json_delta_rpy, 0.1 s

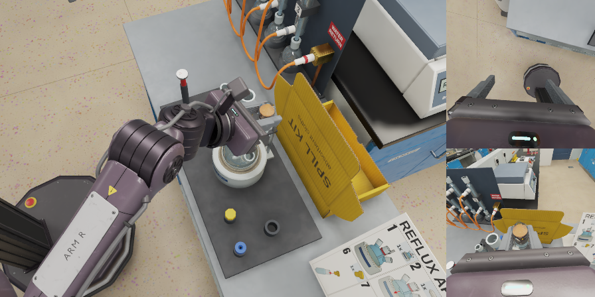R 643 -362 394, 87 6 -50, 7 -100 0, 28. L 436 341 273, 0 0 -100, 0 -100 0, 110. Camera 390 -617 938, 24 39 -89, 87 -50 1

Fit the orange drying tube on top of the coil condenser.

{"right": {"position": {"x": 1.9, "y": 17.8, "z": 11.7}, "grip": 0.00}, "left": {"position": {"x": 0.1, "y": 0.3, "z": -0.2}}}
